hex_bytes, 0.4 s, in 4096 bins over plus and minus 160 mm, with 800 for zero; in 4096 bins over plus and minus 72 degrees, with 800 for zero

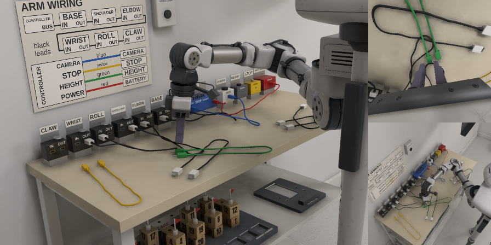R -36 408 1129, -13 99 1, -5 0 -100, 22. Base. Camera 460, -2 31 95, 100 6 0

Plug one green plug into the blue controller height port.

82E7FA9748008037F6D3F800800800
